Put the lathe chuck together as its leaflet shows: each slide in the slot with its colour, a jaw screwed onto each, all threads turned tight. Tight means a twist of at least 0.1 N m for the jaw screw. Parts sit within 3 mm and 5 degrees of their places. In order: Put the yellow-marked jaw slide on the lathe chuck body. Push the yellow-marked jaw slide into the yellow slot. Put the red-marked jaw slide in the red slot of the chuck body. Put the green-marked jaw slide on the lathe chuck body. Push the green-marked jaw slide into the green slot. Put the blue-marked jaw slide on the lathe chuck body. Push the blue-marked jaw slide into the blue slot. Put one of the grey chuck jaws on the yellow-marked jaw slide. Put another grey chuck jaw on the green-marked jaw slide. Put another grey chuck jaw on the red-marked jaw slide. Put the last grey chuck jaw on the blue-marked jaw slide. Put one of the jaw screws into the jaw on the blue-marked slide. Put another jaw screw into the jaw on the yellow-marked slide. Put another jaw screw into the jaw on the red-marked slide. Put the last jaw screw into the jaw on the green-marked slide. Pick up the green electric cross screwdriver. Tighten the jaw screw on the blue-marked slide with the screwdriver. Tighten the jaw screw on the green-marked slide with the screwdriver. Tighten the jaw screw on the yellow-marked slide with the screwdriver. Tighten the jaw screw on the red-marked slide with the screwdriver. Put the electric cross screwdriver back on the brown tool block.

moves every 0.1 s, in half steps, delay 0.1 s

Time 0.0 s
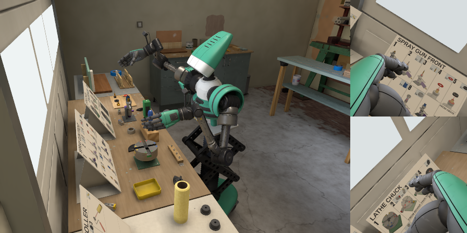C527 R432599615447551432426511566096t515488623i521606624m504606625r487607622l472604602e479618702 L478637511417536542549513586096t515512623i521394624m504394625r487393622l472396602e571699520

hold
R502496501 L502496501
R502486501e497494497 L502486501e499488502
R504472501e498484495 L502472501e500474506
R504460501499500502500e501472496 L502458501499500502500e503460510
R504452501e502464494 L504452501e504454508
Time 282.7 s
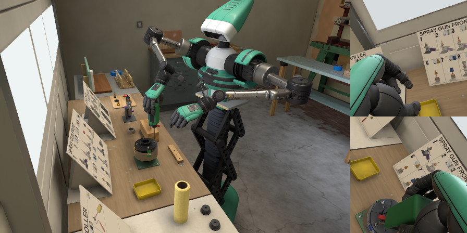C527 R483636526500600500441500419036t510520624i522569625m505573625r487576622l472567609e472561623 L506630480456588515579531553013t515473624i515433626m507457574r490459566l478461560e631590487

R499480504497486501500i497482494
R501480503497486501500
R502478501497486501500t516539485i498480494r500493498
R502478501499488502500t504538486m500488497r501495499
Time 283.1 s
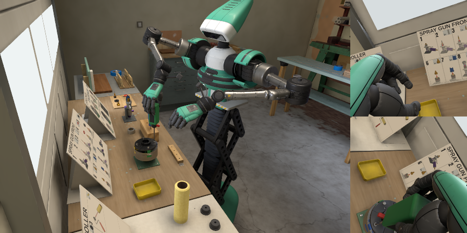C527 R482635526501600500453501412036t515521624i521571625m504573625r487573621l472567609e471562627 L505630480456588515579531553013t515473624i515433626m507457574r490459566l478461560e631590487

R504476501499490502500
R504470501497492501500
R504478506500492500500
R501482504
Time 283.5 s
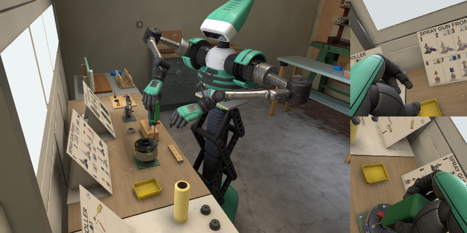C527 R483631526500600499461499408036t516521624i521572626m504572625r487572621l472567609e470562629 L506629480456588515579531553013t515473624i515433626m507457574r490459566l478461560e631590487

R498480499502500501500
R492484487502508501500
R488492473502516501500
R482500460503524499500
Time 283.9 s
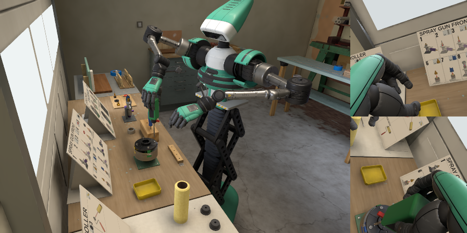C527 R481628524500600500459500409036t516521624i521572626m504572625r487572621l472567609e471561629 L505630480456588515579531553013t515473624i515433626m507457574r490459566l478461560e631590487

R478502454502526501500
R477508452504526501500
R478514454504526501500
R481514464502522501500
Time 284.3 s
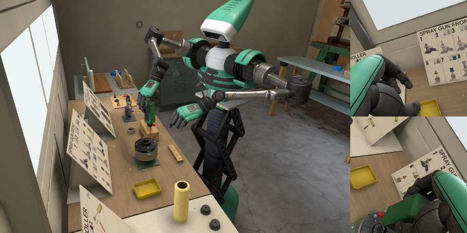C527 R477629515500600503443502418036t516521624i521572626m504572625r487572621l472567609e474561618 L505630480456588515579531553013t515473624i515433626m507457574r490459566l478461560e631590487

R486510474499516502500
R494506487499510502500
hold
R499496502
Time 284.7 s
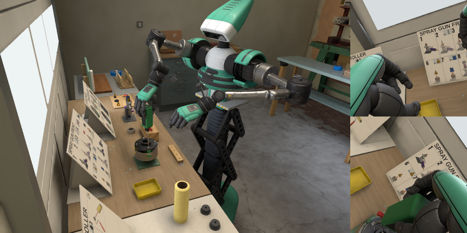C527 R475632510500600503434503425036t516521624i521572626m504572625r487572621l472567609e477563610 L505630480456588515579531553013t515473624i515433626m507457574r490459566l478461560e631590487

hold
R500498500
R499504497
R499510497
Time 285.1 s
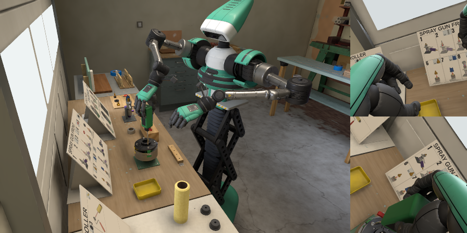C527 R475632510500600503434502425036t516521624i521572626m504572625r487572621l472567609e477563610 L505630480456588515579531553013t515473624i515433626m507457574r490459566l478461560e631590487

R498514499
R500514500
R502514501
R502516501
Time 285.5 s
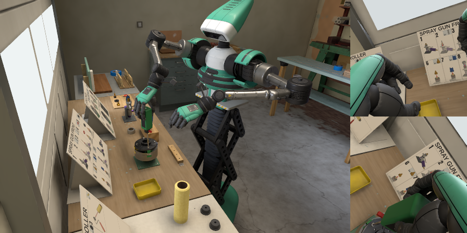C527 R474634509500600503434502424036t516521624i521572626m504572625r487572621l472567609e476564609 L506630480456588515579531553013t515473624i515433626m507457574r490459566l478461560e631590487

R499514502
hold
hold
R499512502
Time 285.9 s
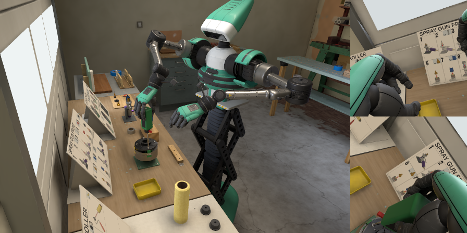C527 R474634509500600502434502424036t516521624i521572626m504572625r487572621l472567609e476565609 L506629481456588515579531553013t515473624i515433626m507457574r490459566l478461560e631590487

hold
hold
hold
R500510500t501537486i500478493
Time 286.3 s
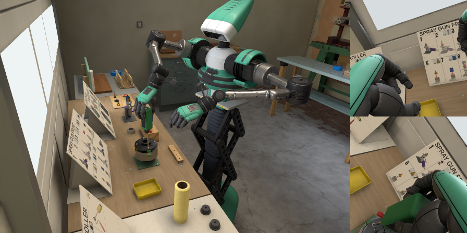C527 R474634509500600502434502424036t516521624i521572626m504572625r487572621l472567609e476565609 L506629481456588515579531553013t515473624i515433626m507457574r490459566l478461560e631590487

hold
hold
R499512502
hold
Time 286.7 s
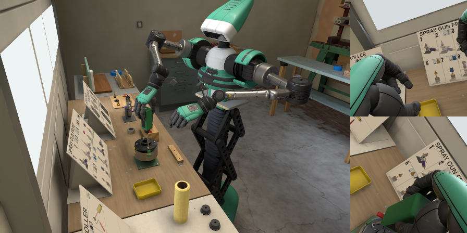C527 R474634509500600503434502424036t515521624i522572626m504572625r487573621l472567609e477565609 L506629480456588515579531553013t515473624i515433626m507457574r490459566l478461560e631590487

hold
hold
R499510502
hold
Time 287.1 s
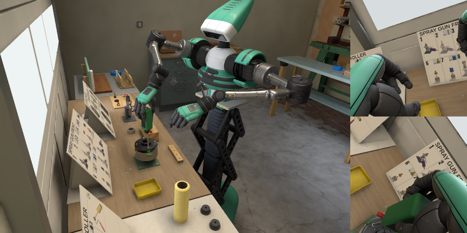C527 R474635509500600502435502424036t515521624i522571626m504572625r487573621l472567609e476565609 L506629481456588515579531553013t515473624i515433626m507457574r490459566l478461560e631590487

hold
hold
hold
Rt503537487i499479494r500496499
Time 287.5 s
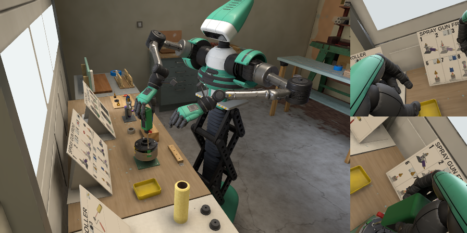C527 R474635509500600503434502424036t515521624i522571626m504572625r487573621l472567609e476565609 L506629480456588515579531553013t515473624i515433626m507457574r490459566l478461560e631590487

R500512500
hold
hold
R499510502500502500500
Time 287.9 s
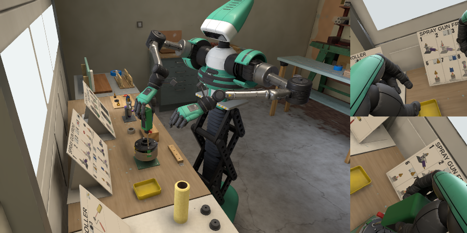C527 R474635509500600502434502424036t515521624i522572626m504572625r487573621l472567609e476565609 L506629481456588515579531553013t515473624i515433626m507457574r490459566l478461560e631590487

hold
R499510502
hold
hold
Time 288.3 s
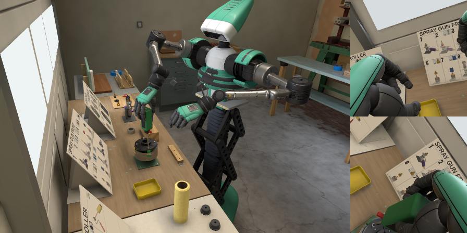C527 R474635509500600502434502425036t515521624i522572626m504572625r487573621l472567609e477565609 L506629480456588515579531553013t515473624i515433626m507457574r490459566l478461560e631590487

R499512502t504537486
hold
hold
hold
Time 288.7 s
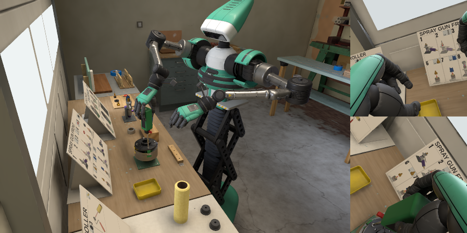C527 R474635509500600502434502425036t516521624i522572626m504572625r487573621l472567609e476565609 L506629481456588515579531553013t515473624i515433626m507457574r490459566l478461560e631590487

R500510500
hold
hold
R501510503
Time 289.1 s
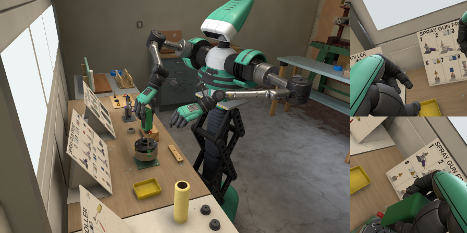C527 R474635509500600502434502425036t516521624i522572626m504572625r487573621l472567609e476565609 L506629480456588515579531553013t515473624i515433626m507457574r490459566l478461560e631590487

R501512503
hold
R499510502503502499500
hold
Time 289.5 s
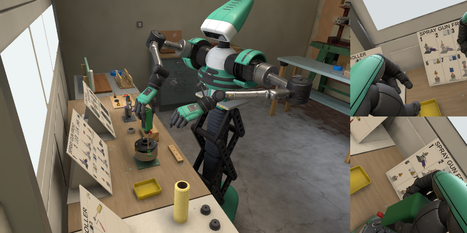C527 R474635510500600502434502425036t516521624i522572626m504572625r487573621l472567609e476565609 L506629481456588515579531553013t515473624i515433626m507457574r490459566l478461560e631590487

R500510500
R500512500
hold
hold
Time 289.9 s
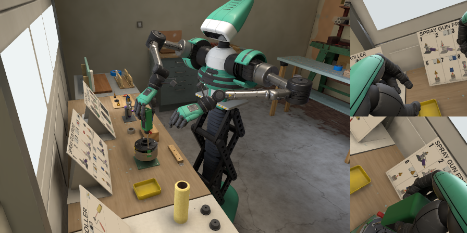C527 R474635509500600503433502426036t516521624i522572626m504572625r487573621l472567609e477565609 L506629480456588515579531553013t515473624i515433626m507457574r490459566l478461560e631590487

hold
R499508502500500500500
R499510502
hold
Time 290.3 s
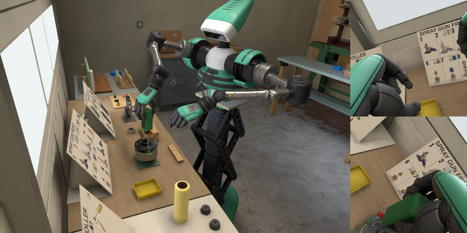C527 R474636509500600502433502425036t516521624i522572626m504572625r487573621l472567609e477565609 L506629480456588515579531553013t515473624i515433626m507457574r490459566l478461560e631590487

hold
hold
hold
hold
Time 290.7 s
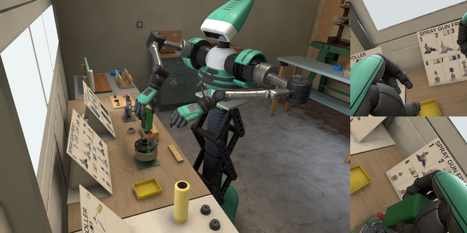C527 R474636510500600502434502425036t512521624i522571625m504573625r487574621l472567609e477565609 L506629481456588515579531553013t515473624i515433626m507457574r490459566l478461560e631590487

Rt509538486i498481494m501488496r500495499
hold
R498512499t516539486i498484495
Rt520540487i498486496m499488497
